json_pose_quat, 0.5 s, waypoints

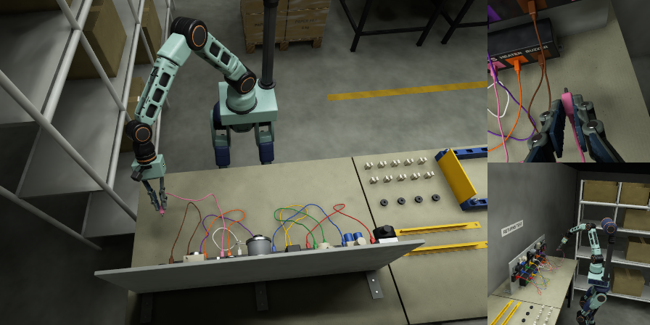R 548 -333 216, 50 4 -86, 6 -100 -1, 13. Base. Camera 993 -42 1164, -53 2 -85, 9 100 -3
{"arm": {"position": [0.548, -0.333, 0.216], "rotation": [0.012, -0.965, -0.026, -0.260], "gripper": 0.013}, "base": [0.000, 0.000, 0.000]}

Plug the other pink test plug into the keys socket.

{"arm": {"position": [0.653, -0.387, 0.195], "rotation": [0.003, -0.941, -0.003, -0.340], "gripper": 0.000}}
